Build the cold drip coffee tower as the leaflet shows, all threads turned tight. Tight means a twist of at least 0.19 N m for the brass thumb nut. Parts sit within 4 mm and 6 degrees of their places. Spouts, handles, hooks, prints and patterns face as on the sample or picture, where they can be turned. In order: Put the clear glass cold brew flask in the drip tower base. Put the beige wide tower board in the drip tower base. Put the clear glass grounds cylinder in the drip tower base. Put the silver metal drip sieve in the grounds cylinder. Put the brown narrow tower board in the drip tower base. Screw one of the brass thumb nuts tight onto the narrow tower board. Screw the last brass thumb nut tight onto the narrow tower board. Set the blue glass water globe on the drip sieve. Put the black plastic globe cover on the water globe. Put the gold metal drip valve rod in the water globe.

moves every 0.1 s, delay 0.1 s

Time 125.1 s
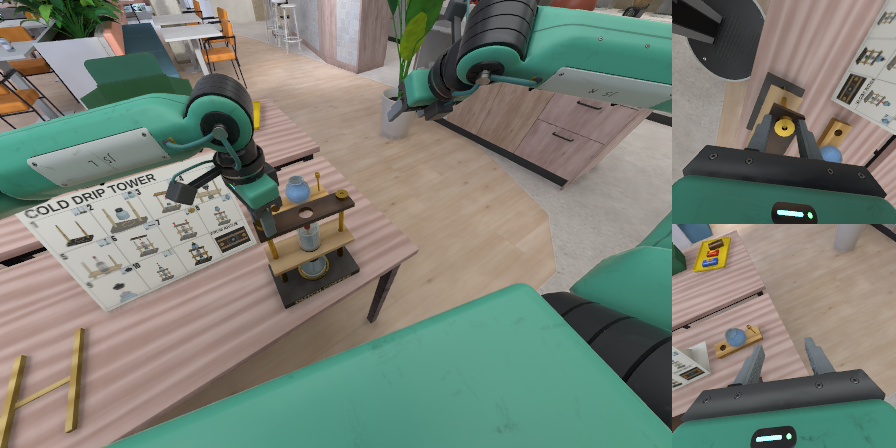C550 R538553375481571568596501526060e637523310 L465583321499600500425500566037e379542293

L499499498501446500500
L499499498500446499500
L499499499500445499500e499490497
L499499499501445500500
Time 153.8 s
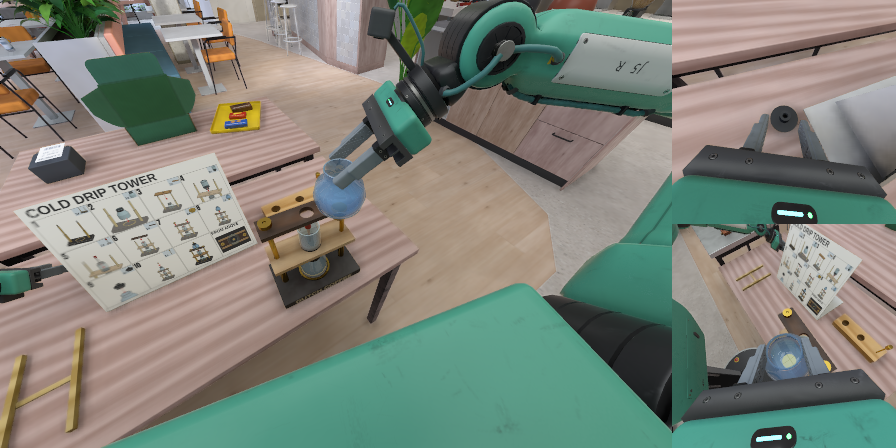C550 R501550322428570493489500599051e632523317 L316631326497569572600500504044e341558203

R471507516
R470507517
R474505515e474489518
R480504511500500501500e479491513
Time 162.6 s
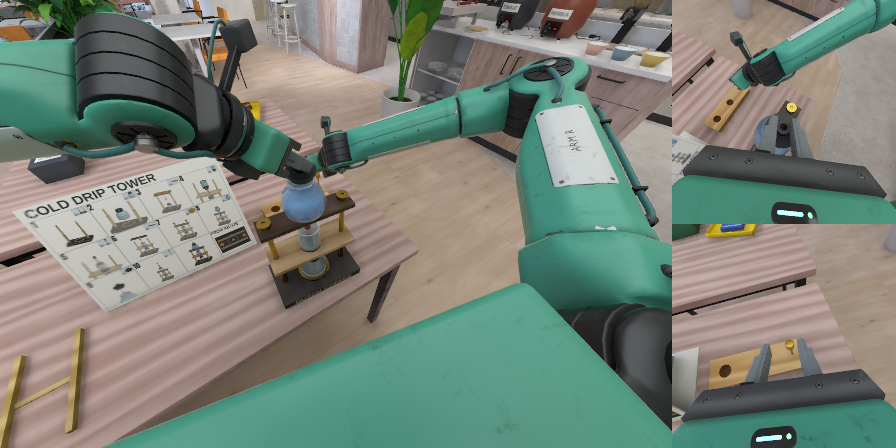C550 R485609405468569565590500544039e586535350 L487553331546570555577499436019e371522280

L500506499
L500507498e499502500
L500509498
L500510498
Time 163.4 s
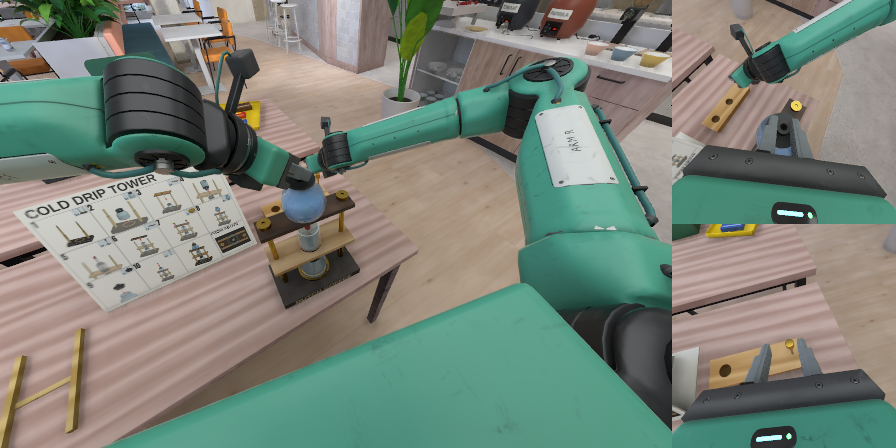C550 R485609405468569565590500544039e586535350 L486559332547569555577499436019e370525281

R500500500 L500500499500500501515
R499507506
R499516513
R499520513
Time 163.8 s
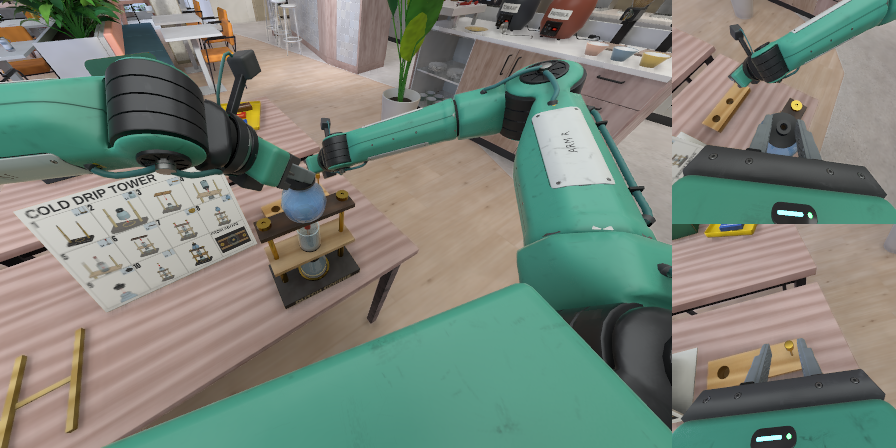C550 R485611407468569565590500544039e586536350 L486559332546569555577500436034e371525281

R498518510500501500500e491511504
R498514505e491507503
R499511502500500500500 L500499498
R500506500
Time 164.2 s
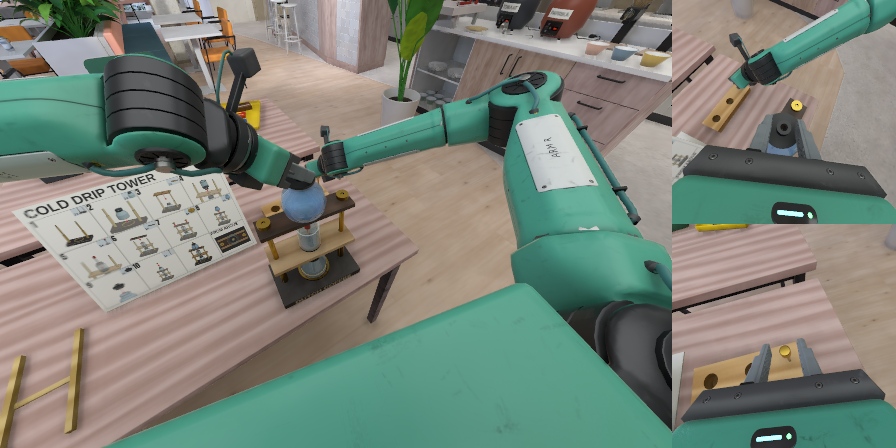C550 R485618411469569565590500543039e582540352 L486558332546569555577500436034e371524281

hold
hold
hold
R500499499500500500462
hold
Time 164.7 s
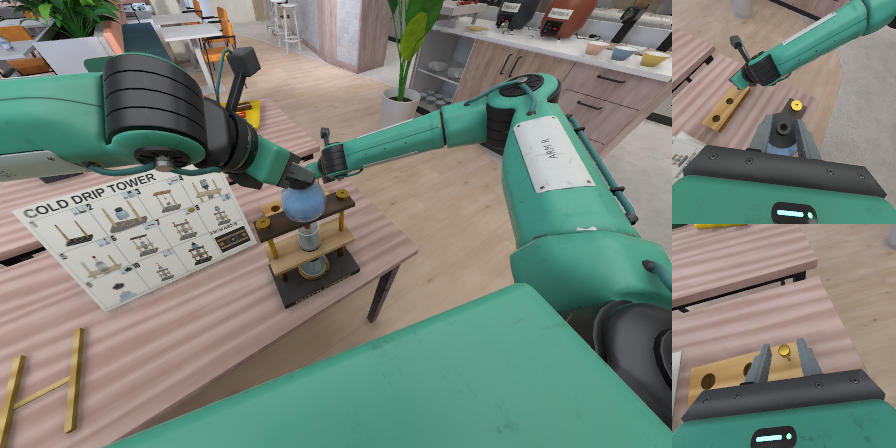C550 R485620412468569565590500544039e582541352 L486558332546569555577500436034e371525281

hold
hold
R500490499 L497494496
R500476499 L492484491
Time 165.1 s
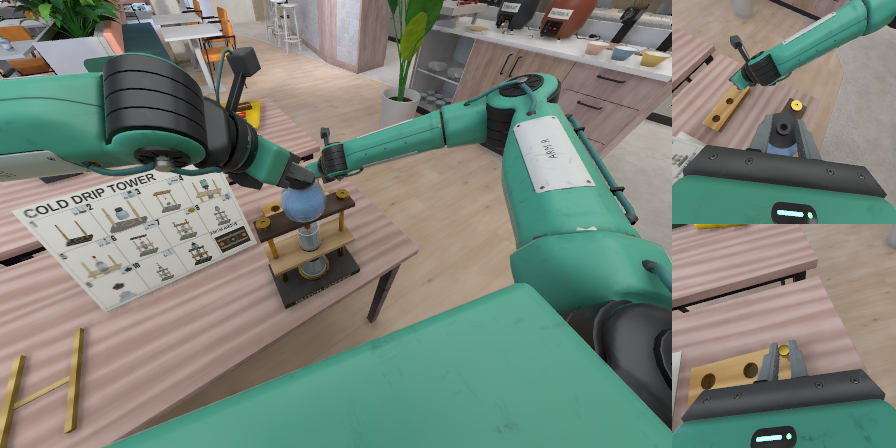C550 R485619412468569565590500544015e582541352 L486558332546570555577500436034e371525281

R501460496500499500500e506477495 L480479488500496500500
R502449490501497500500e510470492 L465481489500491500500
R504446481501494500500e517469488 L454490494500487500500
R507451472500490500500e524474485 L449501501499484500500
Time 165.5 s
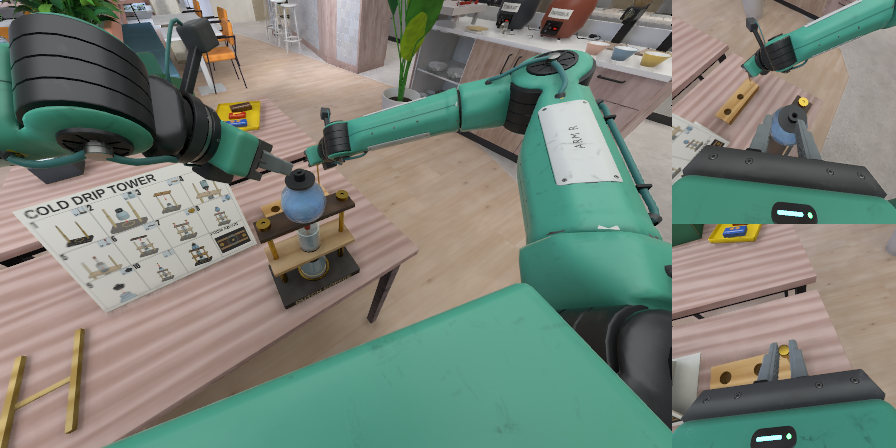C550 R485603409466569564589500546015e586533350 L475551328541569559582500443034e365522273

R509453467499488500500e529476482 L448508506499483500526
R509454466499487500500e529476480 L448511507500483500500
R509455465500487500500e528479479 L448512506500484501500
R509454464500487500500 L447512505500484501500
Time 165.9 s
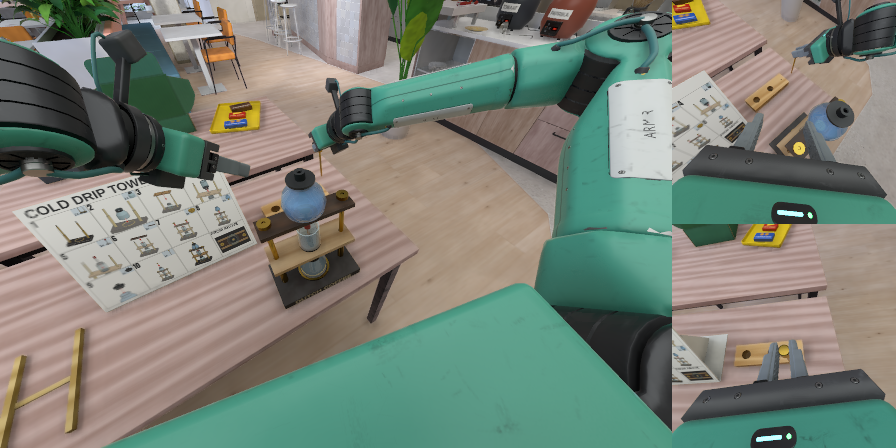C550 R489583396456569557579500561015e598521342 L453555331526570567594499465060e355525259

R509454463500487500500 L448512505500483501500
R509454464500487500500 L449512506499483500500e487511475
R510455463500487500500 L448512506499483500500e489509475
R511456461500487500500 L448512505500483501500e490511477
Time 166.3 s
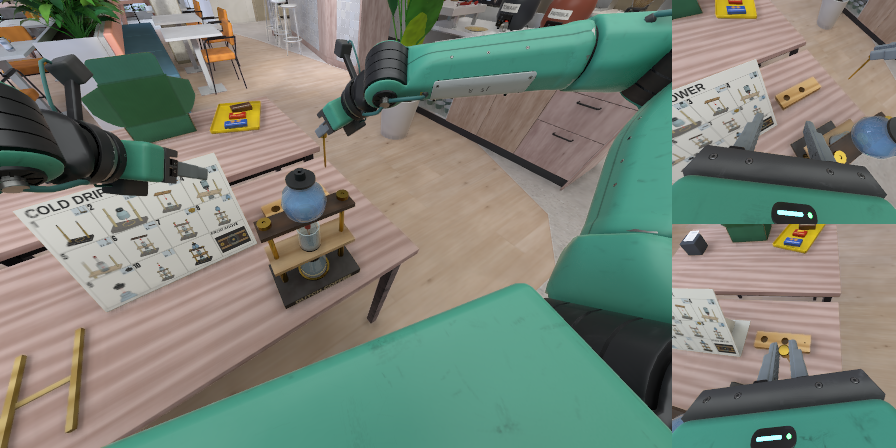C550 R493564381446569548566500575015e610515332 L430560334509571570599499488060e348531248

R511458459499487500500 L449514504500483501500e492513481
R511460457499486500500 L450515505500484500500e493513482
R509464454500486500500 L455514504500486500500e495511485
R506467451500487500500 L465511502500488501500e496506489
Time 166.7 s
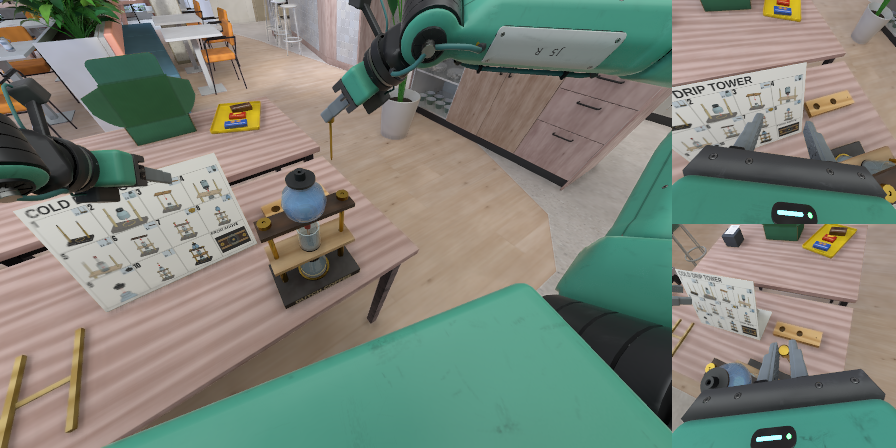C550 R497547363437569536551500586015e621514323 L409567337492571570599499512060e344536238

R501470449499487500500 L479507501500492501500e499504497
R497473447499486500500 L491502500
R494475445500486500500
R492477444500487500500e497488495 L501499499
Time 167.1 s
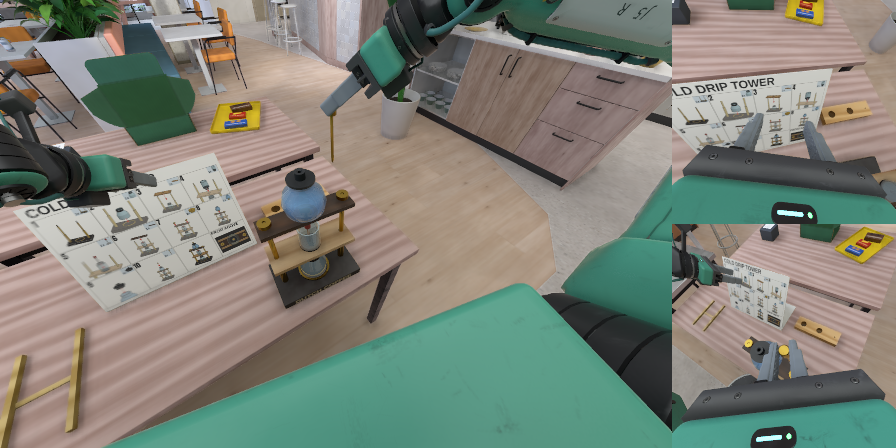C550 R497534341432569524533500594015e625513318 L401569338485571569598500521060e343538235

R493479450500488500500e496487496
R494482459499490500500e495490498
R496489473499494500500
R498495488
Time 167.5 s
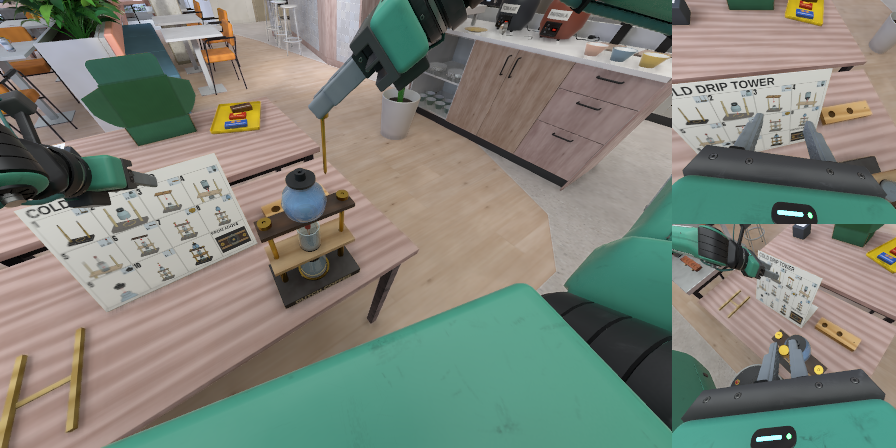C550 R495527323429569513518500598015e625508316 L401570338485571569598500521060e343538235

hold
hold
hold
hold
R491501508500499500504
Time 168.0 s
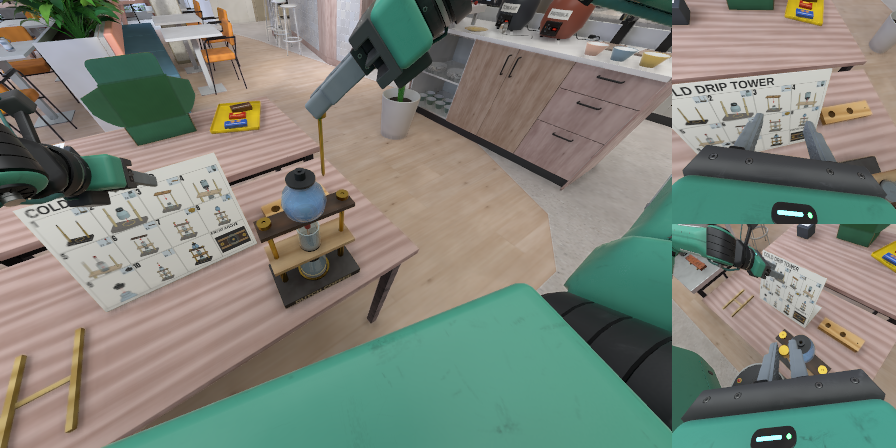C550 R494526321429569512517501599015e624507316 L401569338485571569598500521060e343538235

R481503517
R475505522500500501500
R476505521
R485505513
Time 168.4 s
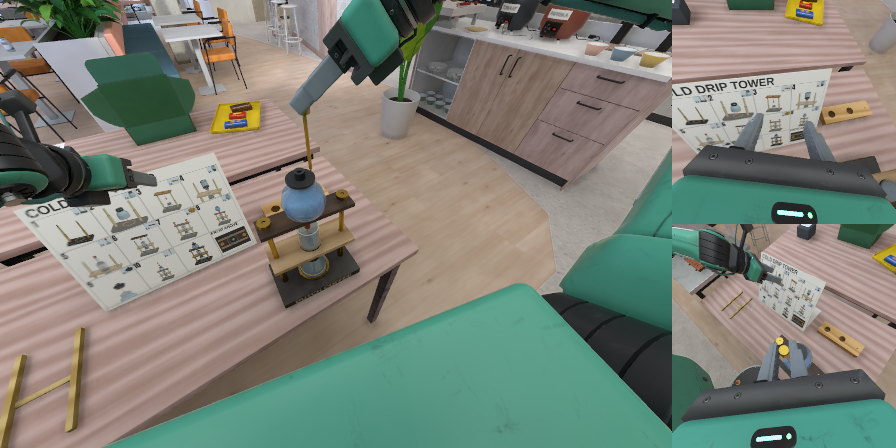C550 R488527327429569511516501599015e618505321 L401569338485571569598500521060e343538235

R494505505
R500505501e499498500
R501507499e500499500
R501512499
